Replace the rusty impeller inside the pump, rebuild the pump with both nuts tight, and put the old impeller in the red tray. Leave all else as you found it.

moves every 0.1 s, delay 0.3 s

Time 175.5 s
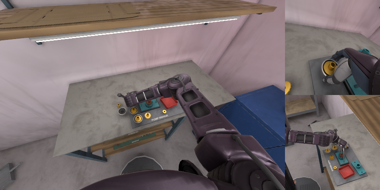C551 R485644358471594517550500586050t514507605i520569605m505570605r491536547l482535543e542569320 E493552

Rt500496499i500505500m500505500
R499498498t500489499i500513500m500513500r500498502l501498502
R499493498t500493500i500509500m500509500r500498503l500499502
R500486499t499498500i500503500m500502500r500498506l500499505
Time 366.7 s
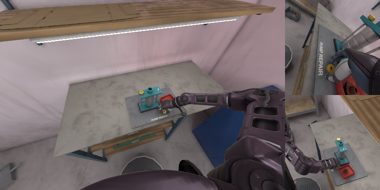C551 R542648335500600500404500526032t512517604i520561605m505562605r492534555l482533550e601562295 E493552

Ri500497500m500496500
Rt500499500i500497500m500501500
Ri500497501
Ri500497501
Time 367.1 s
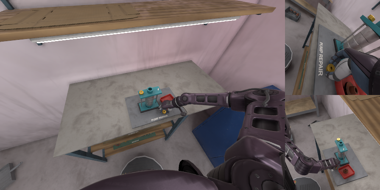C551 R542648335500600500404500526023t512521604i520557605m505558605r492534555l482533550e601562295 E493552

Ri500496500
Ri499494500
Rt500502500i499498500m500499500
Rt501508499i499497499m500497500r500500499l500500499
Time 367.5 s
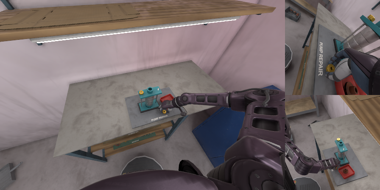C551 R542648335500600500404500526024t512520604i520554606m505559605r492534555l482533550e601562295 E493552

Rt501509498m500497499r500500497l500500498
Rt501509498i500496498m500497499
R499496499t501509498i499494498m500497499l501500498
R499491499t501509498i499493498m500496499r500500498l501500498
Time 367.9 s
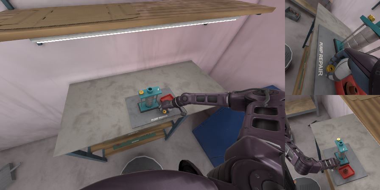C551 R542648335500600500404500526021t512521605i520553606m505557605r492534555l482533550e601562295 E493552

R499481500t501511498i499493498m500495499r500500498
R499469500r500500498l500500498
R499458499t501512497i499493498r500500498l500500498
R499452499t501513497i498492498m500495498r500500498
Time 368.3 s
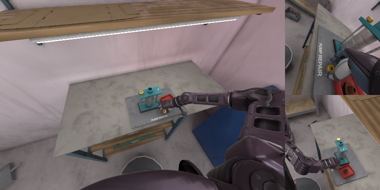C551 R542646335500600500404500526020t512522604i520552605m505557605r492534552l483533547e601561294 E493552

R499448499t501514496m499494498r499500498l500501498e511477488
R499448499t502515496i498491498r499501498e508479488
R495450505i499491497e503482495
R489456514l500501499e496486505
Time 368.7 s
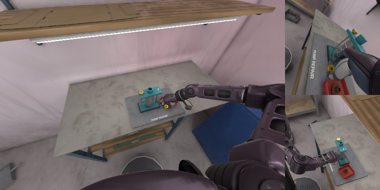C551 R542628335500600500404500526019t512522604i520552606m505556605r492534549l483533545e605554291 E493552

R481463525e486485518
R475473533
R474479535i498493498r500501499
R476484532
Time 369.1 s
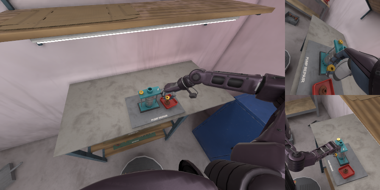C551 R539608339500600500404500526018t512523604i521551605m504556605r491535548l482534543e606546289 E493552

R483492522
R491501510
R498506501
R500504498
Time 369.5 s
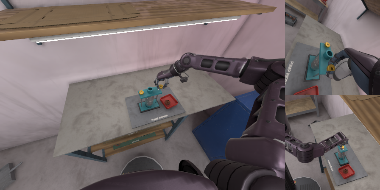C551 R530600352500600499403500526018t512523604i520551606m504557605r491536547l482535543e597541300 E493552

hold
hold
hold
hold
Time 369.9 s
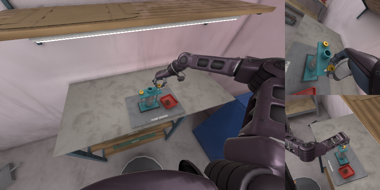C551 R529602354500600499404500526018t512523604i520551606m504557605r491536547l482535543e594542302 E493552

R499500499
Rt501514496m501493497r500501500
R498501498
R497503498
R497505497
R498506498
R499506499
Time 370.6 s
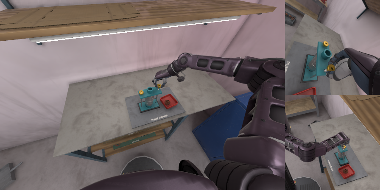C551 R529602354500600500404500526018t512523604i520551606m505556605r492536547l482535543e594542302 E493552

R499506499
R499505499
hold
hold
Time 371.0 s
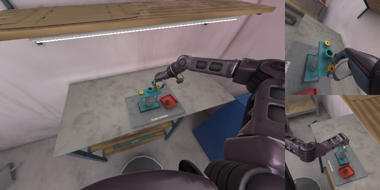C551 R528604353500600499404500526018t512523604i520551606m505556605r492536547l482535543e594543303 E493552

R499501500
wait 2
R498502500500513499500e502489497
R498502500500527499500
R498501500500533500500m499495499
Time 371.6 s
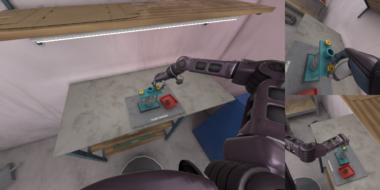C551 R528605353500600500404500526018t512523604i520550606m506556604r492536547l482535543e594544303 E493552

R499502500500534500500e501490497
R498502500500535500500e505508497
R498501500500536500500e503517500
R499501501500542500500
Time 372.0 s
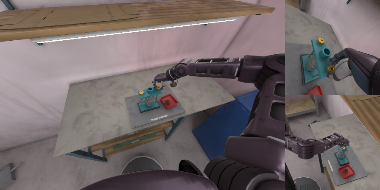C551 R528606354500600500419500558018t511523604i520550605m505556605r492536547l482535543e594538302 E493552

R499501501500549500500
R499501501500554500500m500493498e478502519
R499501501500556500500e465493525
R500501500500555499500e454477526
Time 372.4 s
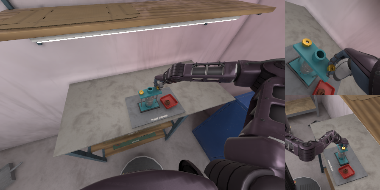C551 R527606354500600499462501592018t511523604i520550606m505557605r492536547l482535543e595541302 E493552

R500501500500555499500e445467524
R501501500500555498500e438462519
R501501499500556498500e436465513
R502500498500556499500e439475508
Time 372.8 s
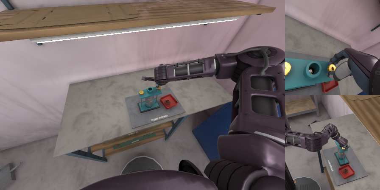C551 R527606354499600499537501593018t511524604i520550606m505557605r492536547l482535543e581538311 E493552

R501500498500555499500e445484504
R500500497500540499500e461492502
R499500497500518500500
hold
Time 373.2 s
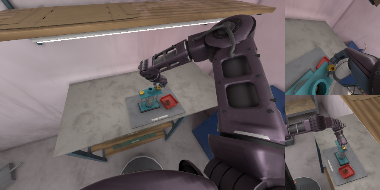C551 R528606355499600500592501539018t512524604i520551606m505557605r492536547l482535543e557525316 E493552

hold
Rt501509498i499495498m500495498
Rt500502500i500499500m500499500
Rt500498500i500501500m500502500
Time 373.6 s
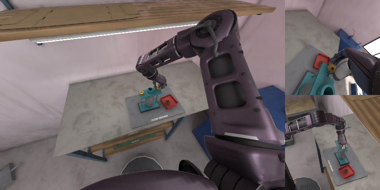C551 R528606355499600500599501514018t512524604i520551606m505557605r492536547l482535543e547523317 E493552

R499501497500496500500t500497500i500503500m500504500
R499501497500478500500t499494500i500508500m500506500r500500501l500500501
R499500498500458500500t500495500i500510499r500498503l500500502e516485492
R500499498500448500500t500497500i499507499m500499500r500497504l500499502e529488491
R500499498500446500500i499502499r500499504l501498505e545501492
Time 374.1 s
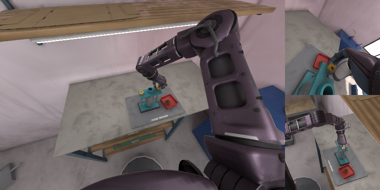C551 R528607355500600500598500519024t512521604i521555606m505561605r492536547l482535543e547523317 E493552

R499499499500446501500i499499500r500500503l500499503e561518491
R499500499500446501500r500500502l500500503e569531487
R499500499501447501500r500500502e569539481
R499499499501447500500e560541477
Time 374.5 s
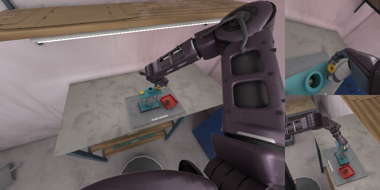C551 R528606355500600499559501581032t512517604i520562605m505561605r492534552l482533547e559519314 E493552

R500499500501447500500r500500502l500500501e546530476
R500500500500449500500e533518479
R500500500500455501500
R500500500500461501500l501500501
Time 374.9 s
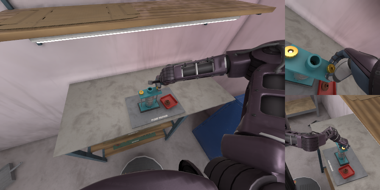C551 R528606354500600499486501599031t512517604i520561605m505561605r492534554l482533549e585533307 E493552

R499499501500465501500
R498499501501464500500e504518500
R499499501501463500500e505534501
R500500499500464500500
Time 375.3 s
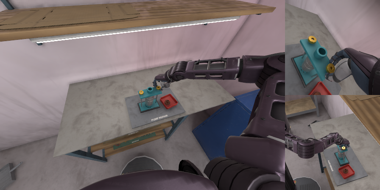C551 R528606354500600499431501572031t512517604i520561605m505561605r492534555l482533550e594537302 E493552

R499500498500476501500
R498499498500489501500
hold
hold
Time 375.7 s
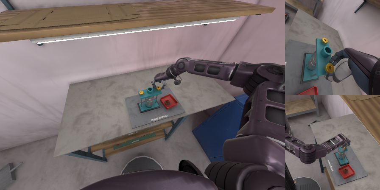C551 R528607355500600500405500531031t512517604i520561605m505561605r492534555l482533550e594546303 E493552

hold
R499500499
Rt500505500i500495500m501495500
hold
R499499498t501500500i500495500m500495500
